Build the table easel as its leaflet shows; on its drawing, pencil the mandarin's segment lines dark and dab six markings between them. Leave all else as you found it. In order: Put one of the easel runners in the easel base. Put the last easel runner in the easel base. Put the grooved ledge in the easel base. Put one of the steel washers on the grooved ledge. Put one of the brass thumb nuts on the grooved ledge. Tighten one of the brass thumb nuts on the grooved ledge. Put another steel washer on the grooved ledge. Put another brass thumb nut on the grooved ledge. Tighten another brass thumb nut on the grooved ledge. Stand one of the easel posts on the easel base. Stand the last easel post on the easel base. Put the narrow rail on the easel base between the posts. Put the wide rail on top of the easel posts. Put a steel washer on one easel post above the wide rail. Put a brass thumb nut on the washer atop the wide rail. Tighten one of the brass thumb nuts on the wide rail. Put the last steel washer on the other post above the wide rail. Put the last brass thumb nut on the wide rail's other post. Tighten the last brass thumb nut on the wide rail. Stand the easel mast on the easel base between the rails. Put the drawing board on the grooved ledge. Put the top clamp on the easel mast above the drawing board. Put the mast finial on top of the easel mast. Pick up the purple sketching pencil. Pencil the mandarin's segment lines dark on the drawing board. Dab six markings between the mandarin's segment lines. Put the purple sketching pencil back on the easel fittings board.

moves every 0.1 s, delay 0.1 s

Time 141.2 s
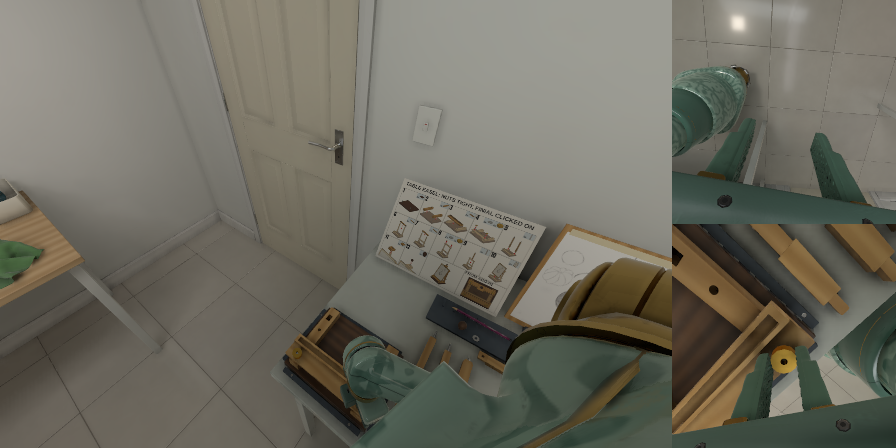C542 R514675294500600500524500403023e580613263 L372601239500600500429500571054e379550166 E465542

R502500500501556500500
R502501500501556499500
R502501500501556499500
R503501500501556499500e471497471
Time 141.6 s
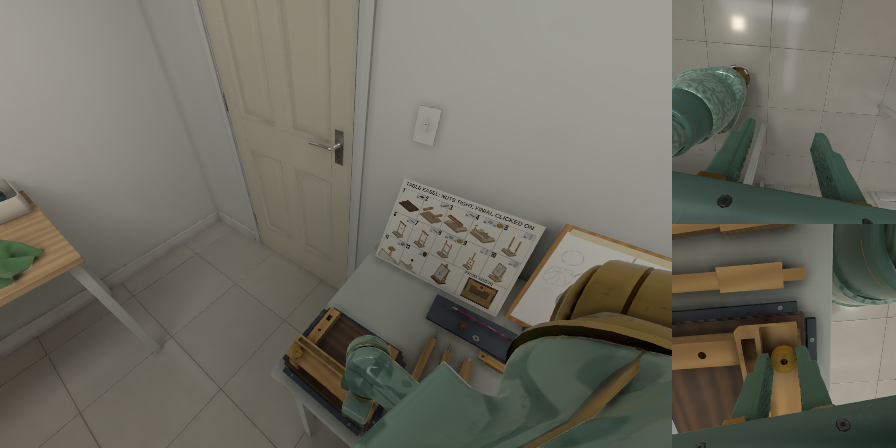C542 R513675294499600500445499417023e569615246 L372601239500600500429500571054e379550167 E465542

R503501500501556499500e486498486
R503501500501552499500e495499495
R503501500501533499500
R502501500500513499510e499500500
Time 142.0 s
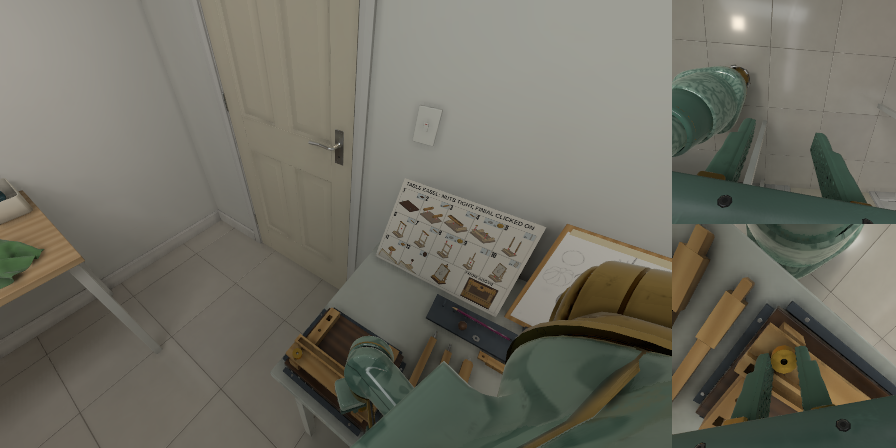C542 R513675294499600500402499479023e561614238 L372602239500600500429500571054e379550166 E465542

R502501500500502499508
hold
hold
R499499500500495500500
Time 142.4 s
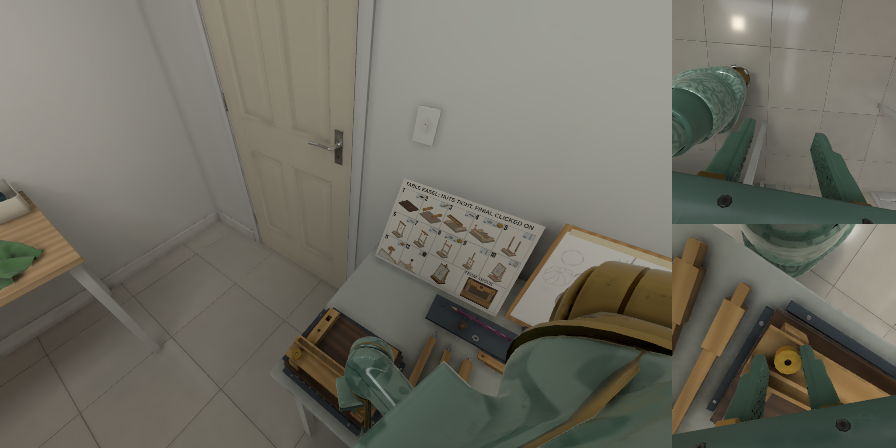C542 R514675294500600500401500484031e560614238 L372601239500600500429500571054e378550166 E465542

R499499501500476500500
R499499501500455500500
R499500501499444500500
R500500500499442500500
